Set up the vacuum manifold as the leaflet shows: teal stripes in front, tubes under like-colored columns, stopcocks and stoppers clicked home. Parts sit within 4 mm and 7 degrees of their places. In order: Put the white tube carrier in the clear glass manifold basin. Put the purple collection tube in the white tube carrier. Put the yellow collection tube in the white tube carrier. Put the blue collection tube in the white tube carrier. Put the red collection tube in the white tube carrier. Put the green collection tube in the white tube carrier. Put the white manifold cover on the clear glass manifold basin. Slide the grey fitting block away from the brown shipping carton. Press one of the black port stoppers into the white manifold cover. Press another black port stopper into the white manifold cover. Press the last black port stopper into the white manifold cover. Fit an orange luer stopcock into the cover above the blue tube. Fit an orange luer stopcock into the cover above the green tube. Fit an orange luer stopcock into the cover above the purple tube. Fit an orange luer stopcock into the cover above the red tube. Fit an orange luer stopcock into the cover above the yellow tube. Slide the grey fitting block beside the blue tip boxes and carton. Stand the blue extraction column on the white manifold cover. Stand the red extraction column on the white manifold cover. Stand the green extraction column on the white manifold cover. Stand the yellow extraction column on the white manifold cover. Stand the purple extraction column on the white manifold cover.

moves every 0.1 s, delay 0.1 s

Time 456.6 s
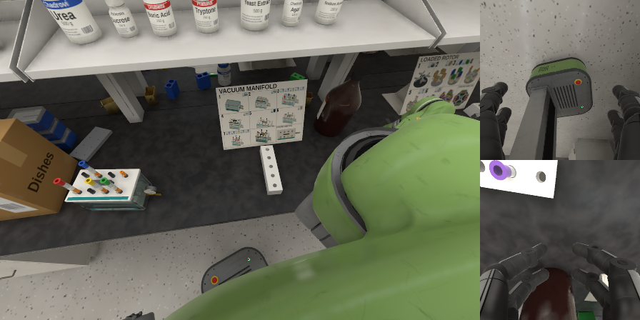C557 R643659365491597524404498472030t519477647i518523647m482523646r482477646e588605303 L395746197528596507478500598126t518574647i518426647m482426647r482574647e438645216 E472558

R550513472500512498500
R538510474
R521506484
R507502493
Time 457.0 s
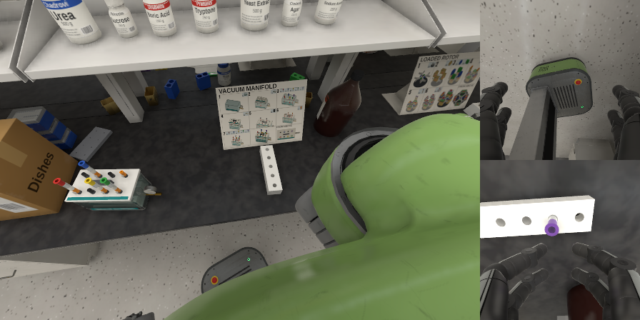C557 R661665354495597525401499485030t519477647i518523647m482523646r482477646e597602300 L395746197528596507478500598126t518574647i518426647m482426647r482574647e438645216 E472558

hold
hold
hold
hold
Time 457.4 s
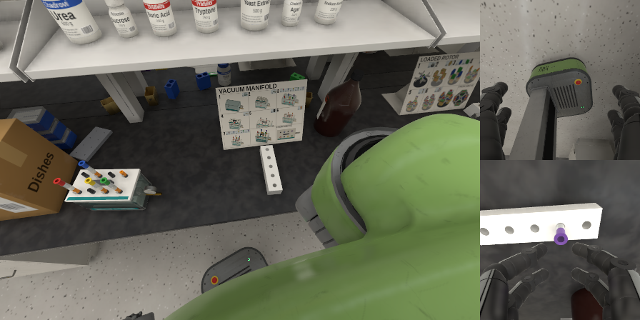C557 R662665354496597525401500485030t519477647i518523647m482523646r482477646e597602300 L395746197528596507478500598126t518574647i518426647m482426647r482574647e438645216 E472558

hold
R498499500
hold
hold
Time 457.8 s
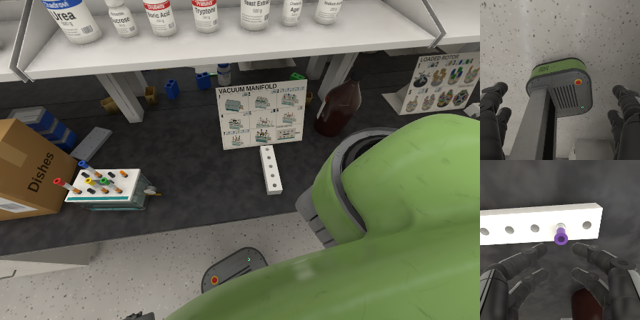C557 R662665354496597525401500485030t519477647i518523647m482523646r482477646e597602300 L395746197528596507478500598126t518574647i518426647m482426647r482574647e438645216 E472558

hold
R498509499
R498519499501501500500
R499522499
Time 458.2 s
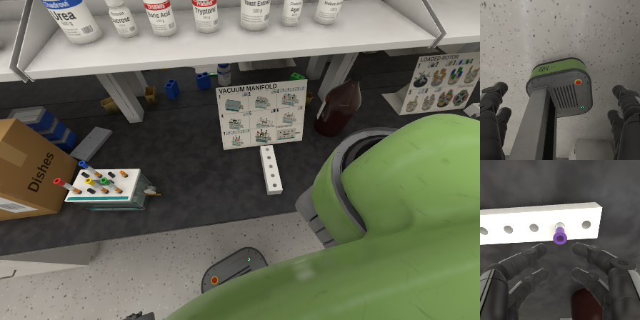C557 R661669354496597526401500486030t519477647i518523647m482523646r482477646e597604300 L395746197528596507478500598126t518574647i518426647m482426647r482574647e438645216 E472558

R500518499t500503500i500497500m500498500r500502500
R499512499t500505500i500495500m500496500r500504500
R499507499t500505500i500495500m500496500
R499502500t500505500i500495500m500496500r500504500
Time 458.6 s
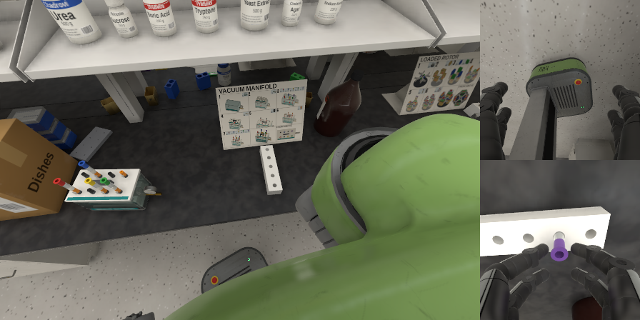C557 R661675354496596526401500486023t519481647i518520647m482520646r482479646e597605300 L395746197528596507478500598126t518574647i518426647m482426647r482574647e438645216 E472558

Rt500505500i500495500m500495500r500504500
Rt500505500i500495500r500504500
Rt500505500i500495500m500495500r500504500
Rt500501500i500499500m500495500r500504500
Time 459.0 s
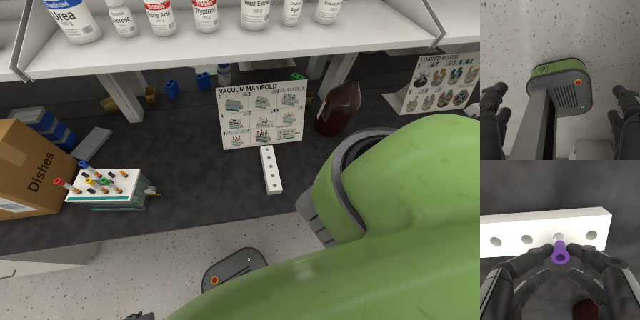C557 R661675354496596526401500486013t519486647i518515647m482515646r482484646e597605300 L395746197528596507478500598126t518574647i518426647m482426647r482574647e438645216 E472558

Rt500500499i500500499m500495500r500504500
Ri500500499m500495500r500504500
Rm500495500r500504500
Rm500495500r500504500
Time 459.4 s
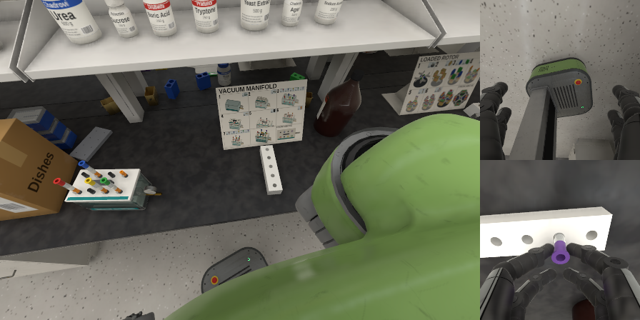C557 R661675354496596526401500486014t519486647i518516647m482510647r482488646e597605300 L395746197528596507478500598126t518574647i518426647m482426647r482574647e438645216 E472558

R499498499m500495500r500504500
R499495499r500504500
R499491499r500505500
R499485499t500503499i500496498m500496498r500504498
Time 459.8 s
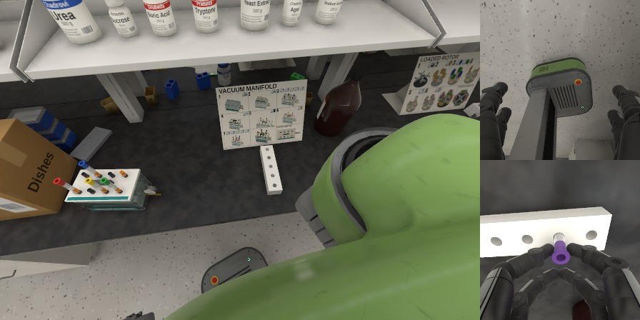C557 R661674354496596526401500486014t519486646i518516647m482506647r482492647e597605300 L395746197528596507478500598126t518574647i518426647m482426647r482574647e438645216 E472558

R499481499t500507497i500489496m500489494r500509495
R499477499t500511496i500484494m500483491r500515492
R499477499t500511495i500484494r500515492
R499485500
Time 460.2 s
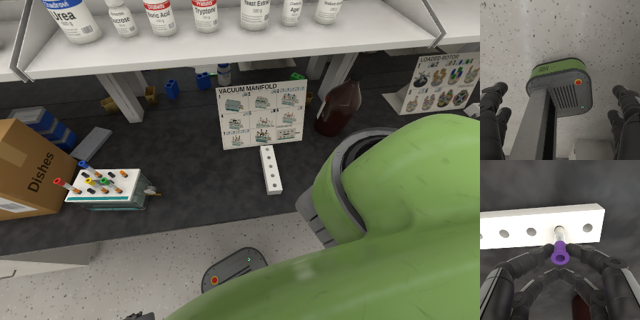C557 R661665354497596526401500486010t519487646i518514646m482504646r482493646e596604300 L395746197528596507478500598126t518574647i518426647m482426647r482574647e438645216 E472558

R499494500
Rr500515493
hold
R497498499
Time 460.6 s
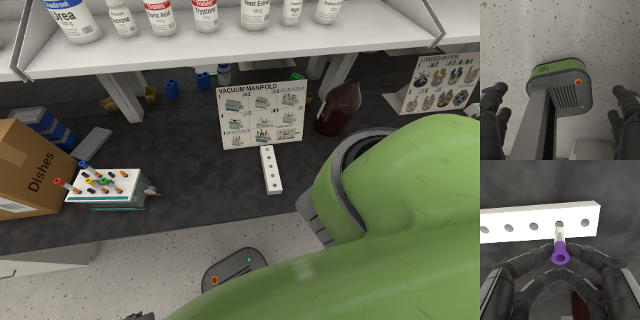C557 R661664354496596526401500486010t519488646i518514646m482504646r482493646e596603300 L395746197528596507478500598126t518574647i518426647m482426647r482574647e438645216 E472558

R485491501
R470483505
R454479509
R443479512
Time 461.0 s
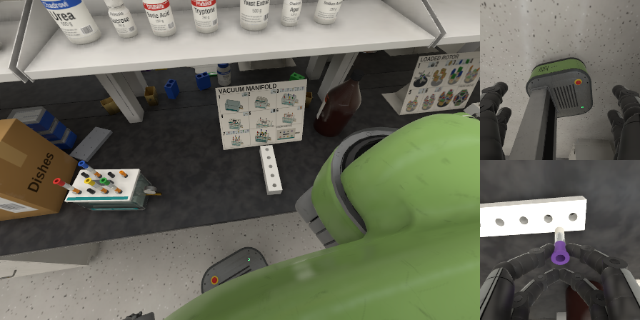C557 R650659356497596526401501487010t519488646i518514646m482504646r482493646e587608299 L395746197528596507478500598126t518574647i518426647m482426647r482574647e438645216 E472558

R437480513500499501500
R435482513
R435484512
R435485511500499501500
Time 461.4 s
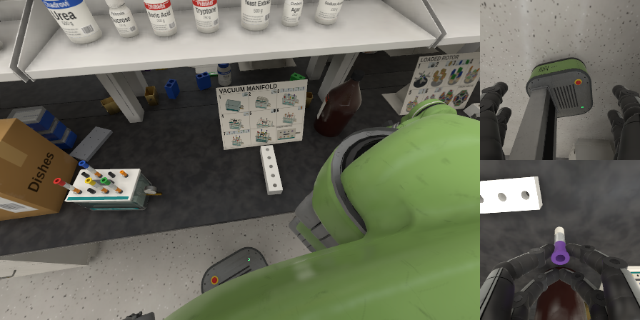C557 R625651362497596527401501486010t519488646i518514646m482504646r482493646e572614297 L395746197528596507478500598126t518574647i518426647m482426647r482574647e439645216 E472558

R435486510
R434487509
R433487508500499502500
R433487507
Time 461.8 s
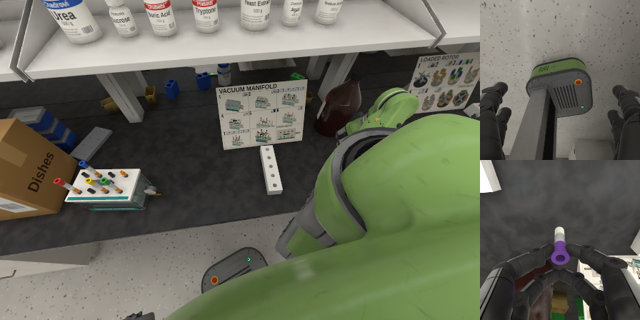C557 R594645366497596527401501485010t519488646i518514646m482504646r482493646e558617293 L395746197528596507478500598126t518574647i518426647m482426647r482574647e439645216 E472558

R433488505
R433489504
R433489503500499501500e477499489
R433489503e479498490
